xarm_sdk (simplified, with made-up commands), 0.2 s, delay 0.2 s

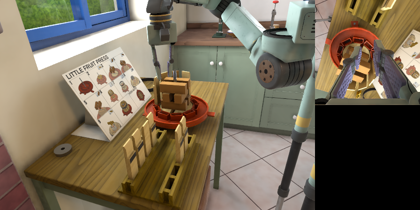R 569 79 1026, 0 0 -100, 89 45 -1, 23. Base. Camera 329 721 1259, 35 -82 -46, -93 -36 -7
arm.set_servo_cartesian([569.1, 79.2, 1025.7, -179.7, 0.0, 116.8])
arm.set_gripper_position(165)
base.move(0.0, 0.0, 0.0)

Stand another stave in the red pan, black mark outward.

arm.set_servo_cartesian([578.3, 154.0, 998.9, -180.0, -0.1, 99.3])
